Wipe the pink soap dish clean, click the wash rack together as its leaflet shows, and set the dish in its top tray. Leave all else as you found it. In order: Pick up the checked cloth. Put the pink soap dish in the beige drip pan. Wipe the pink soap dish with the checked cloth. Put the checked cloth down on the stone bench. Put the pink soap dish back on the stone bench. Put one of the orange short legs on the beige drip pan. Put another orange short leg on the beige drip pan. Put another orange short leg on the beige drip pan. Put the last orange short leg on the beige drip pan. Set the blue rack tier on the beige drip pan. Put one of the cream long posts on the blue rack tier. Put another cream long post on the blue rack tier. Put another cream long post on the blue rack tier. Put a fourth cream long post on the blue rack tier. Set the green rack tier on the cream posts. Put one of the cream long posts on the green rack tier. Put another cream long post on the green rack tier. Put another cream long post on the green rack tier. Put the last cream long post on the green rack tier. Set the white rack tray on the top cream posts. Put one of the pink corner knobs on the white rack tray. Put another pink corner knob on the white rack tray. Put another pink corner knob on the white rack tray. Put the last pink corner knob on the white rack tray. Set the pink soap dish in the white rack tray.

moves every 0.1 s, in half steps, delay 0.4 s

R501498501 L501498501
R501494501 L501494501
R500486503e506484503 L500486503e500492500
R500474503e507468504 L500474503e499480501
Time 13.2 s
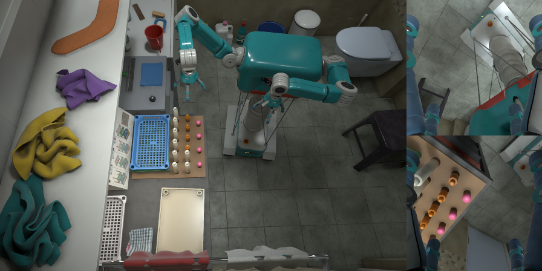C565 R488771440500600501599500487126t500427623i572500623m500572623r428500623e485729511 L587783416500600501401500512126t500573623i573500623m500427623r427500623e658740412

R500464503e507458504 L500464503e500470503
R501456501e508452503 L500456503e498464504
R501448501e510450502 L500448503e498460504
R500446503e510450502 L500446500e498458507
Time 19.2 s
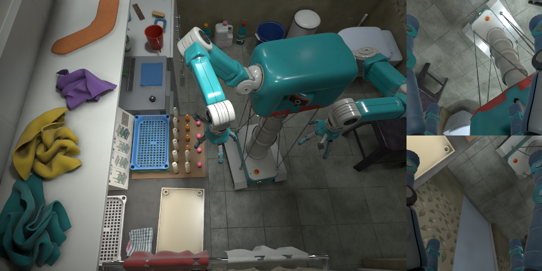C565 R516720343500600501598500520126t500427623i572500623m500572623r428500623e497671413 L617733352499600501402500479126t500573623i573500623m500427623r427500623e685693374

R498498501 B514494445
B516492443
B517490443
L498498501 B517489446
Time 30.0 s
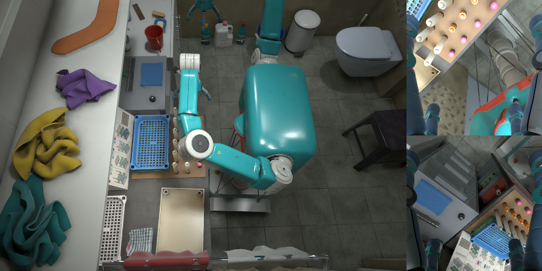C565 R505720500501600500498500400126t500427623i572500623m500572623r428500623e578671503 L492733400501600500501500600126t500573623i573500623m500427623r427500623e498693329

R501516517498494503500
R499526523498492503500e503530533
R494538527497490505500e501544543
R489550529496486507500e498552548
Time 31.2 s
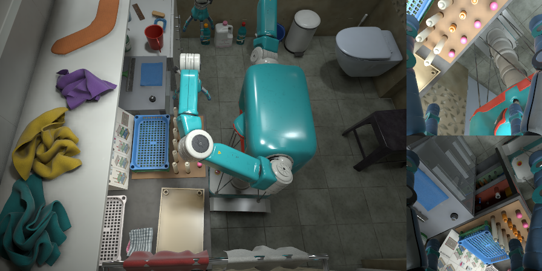C565 R498745508492599493525495403126t500427623i572500623m500572623r428500623e575693521 L492733400501600500501500600126t500573623i573500623m500427623r427500623e498693329

R441556403503450518500e423568498
R445544396501452520500e424560489
R453534392504452519500e420550480
R461522394504456519500e427542477
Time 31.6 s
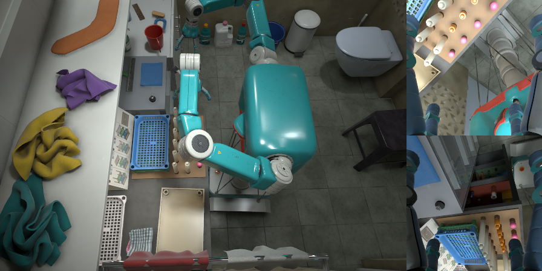C565 R485763496485598489556499417126t500427623i572500623m500572623r428500623e563711528 L492733400501600500501500600126t500573623i573500623m500427623r427500623e498693329

R470514402504460519500e435532472
R478510412503464518500e445522472
R485506426503470514500e456516476
R492500445502478511500
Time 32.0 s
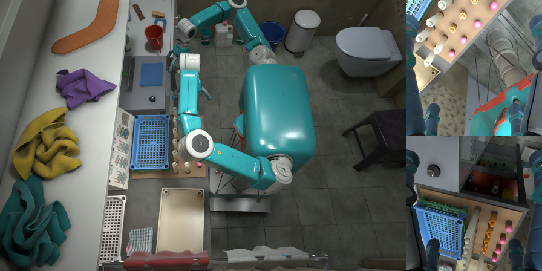C565 R475772476478596485579509440126t500427623i572500623m500572623r428500623e545725526 L492733400501600500501500600126t500573623i573500623m500427623r427500623e498693329

R497498465502488508500
R500496486500494504500
R502498497
hold
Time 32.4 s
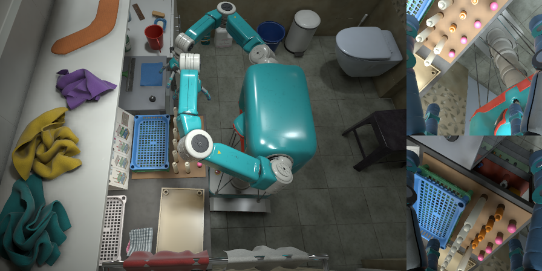C565 R468775455471593480591522466126t500427623i572500623m500572623r428500623e532730520 L492733400501600500501500600126t500573623i573500623m500427623r427500623e498692329

hold
hold
hold
R503496502
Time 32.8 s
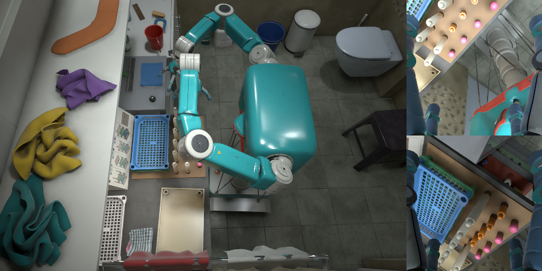C565 R468775452469593479592524470126t500427623i572500623m500572623r428500623e530732518 L492733400501600500501500600126t500573623i573500623m500427623r427500623e498693329

R503494502
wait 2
L499500497t500499500i499500500m500501500r501500500
L487512480500498500500t500491500i491500500m500509500r509500500
L471526460499494502500t500488500i488500500m500512500r512500500
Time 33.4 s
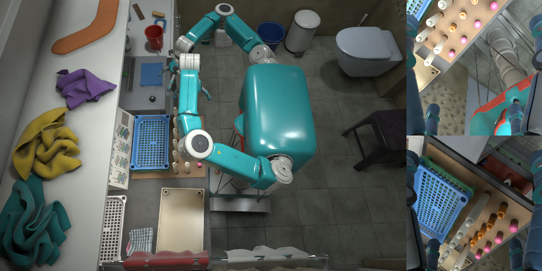C565 R468774452469593479592524470126t500427623i572500623m500572623r428500623e530731519 L492733400501600500501500600126t500573623i573500623m500427623r427500623e498693329

L458538443501492503500t500489500i489500500m500511500r511500500
R501498498 L449546434501492503500t500492500i489500500m500511500r511500500
L447550431499490502500t500494500i489500500m500511500r511500500
L445550429499490502500t500495500i489500500m500511500r511500500
L445550429501490503500t500495500i489500500m500511500r511500500
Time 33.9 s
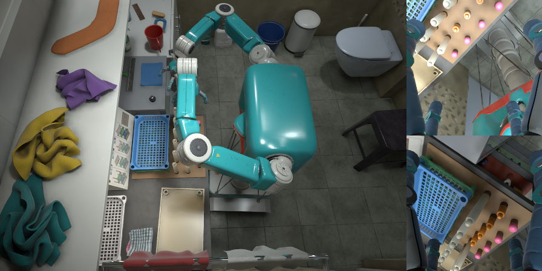C565 R468774452469593479592524470126t500427623i572500623m500572623r428500623e530731519 L489736395500600500499500600116t500565624i565500624m500435624r435500624e497695325

L448548429501490503500t500494500i489500500m500511500r511500500
L448548429499492502500t500492500i489500500m500511500r511500500
L447548431499492502500t500491500i488500500m500512500r512500500
L445550429501490503500t500491500i489500500m500511500r511500500
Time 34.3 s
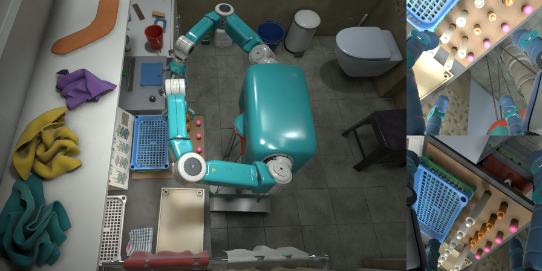C565 R468774452469593479592524470126t500427623i572500623m500572623r428500623e530731519 L477747381499600500492500600094t500555624i552500624m500448624r448500623e493702310

L445550429501490503500t500491500i494500500m500506500r506500500
L447548431499490502500t500488500i496500500m500504500r504500500
L447548431498490503500t500495499i491500498m500509498r509500498
L450548430500490504500t500484495i475500490m500525490r525500490
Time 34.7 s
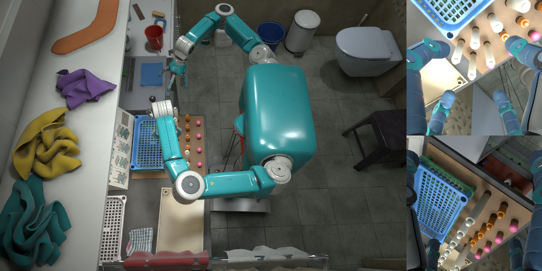C565 R468774452469593479592524470126t500427623i572500623m500572623r428500623e530731519 L467757367497600500486500599076t500548624i541500624m500459624r459500624e493709298

L452550427501490503500t500495499i495500499m500505499r505500499
L454550423501490503500t500499501i508500502m500492502r492500502
L457546423501490503500
L462546419500490504500t500503501i509500502m500491502r491500502
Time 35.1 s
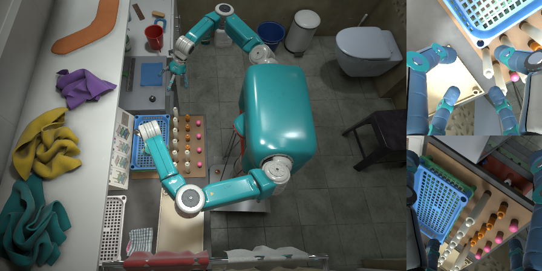C565 R468774452469593479592524470126t500427623i572500623m500572623r428500623e530731519 L454769351496600499479500598055t500536624i533500624m500467624r467500624e494715289

L467546417498490503500
L472546413499490502500
L477546414501490503500
L481544412501490503500
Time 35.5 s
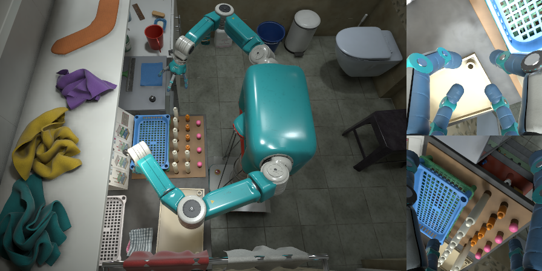C565 R468775452469593479592524470126t500427623i572500623m500572623r428500623e530731519 L442782332494600499470499596045t500531623i528500623m500472623r472500623e496722282

L483542408501490503500
L484542407500490504500
L484540409500492504500
L488536407499494502500
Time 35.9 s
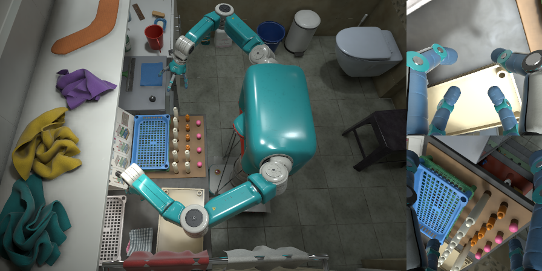C565 R468775452469593479592524470126t500427623i572500623m500572623r428500623e530731519 L436793313492600498463499593050t500532623i532500623m500468623r468500623e499727275

L495530404499494502500
L499522402
L503514402
L503510417
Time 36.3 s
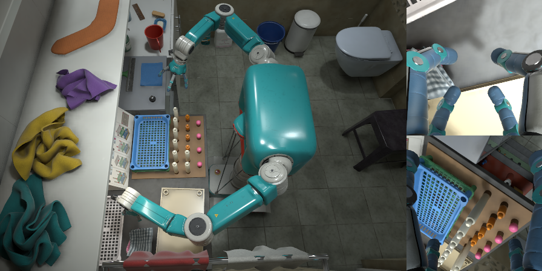C565 R468774452469593479592524470126t500427623i572500623m500572623r428500623e530731519 L432802293490600497457499590050t500532623i532500623m500468623r468500623e503733269

L504506438
L504502467
L502498489
hold
